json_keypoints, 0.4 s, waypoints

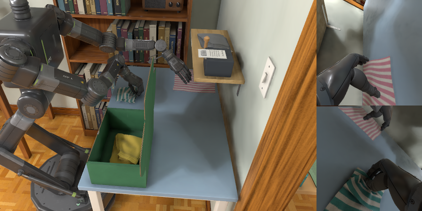R 405 202 775, -7 0 -100, 100 -1 -7, 0, tips 16 43 122, 20 58 124, 4 58 124, -12 56 122, -28 58 109. L 674 303 818, 47 19 -86, -44 90 -4, 96, tips 15 12 123, 21 -106 124, 4 -106 126, -13 -107 122, -28 -103 103. Base. Camera 526 -984 1623, 1 78 -62, 100 0 1
{"right": {"points": [414.0, 201.9, 895.2, 395.2, 201.6, 776.2, 415.7, 201.5, 774.8], "thumb": [15.9, 42.8, 121.5], "index": [20.3, 58.5, 124.2], "middle": [4.3, 58.2, 124.3], "ring": [-12.4, 56.2, 121.6], "little": [-27.5, 58.0, 109.1]}, "left": {"points": [618.1, 279.7, 921.6, 648.5, 354.7, 815.7, 699.7, 250.7, 820.3], "thumb": [14.6, 11.7, 123.1], "index": [21.1, -105.6, 124.3], "middle": [3.7, -105.9, 125.6], "ring": [-12.5, -107.0, 121.9], "little": [-27.8, -102.9, 103.1]}, "base": [0.0, 0.0, 0.000]}

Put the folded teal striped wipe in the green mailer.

{"right": {"points": [413.4, 202.5, 898.2, 394.9, 202.2, 779.2, 414.9, 202.1, 777.8], "thumb": [15.9, 48.7, 119.8], "index": [20.4, 52.2, 122.6], "middle": [4.4, 57.0, 123.9], "ring": [-12.4, 54.8, 121.7], "little": [-27.2, 56.4, 109.1]}, "left": {"points": [618.5, 279.8, 921.7, 648.4, 354.7, 815.6, 699.8, 250.8, 820.2], "thumb": [14.6, 12.0, 123.6], "middle": [3.8, -106.0, 125.6], "little": [-28.1, -104.6, 102.3]}, "base": [-0.3, 0.4, 0.000]}
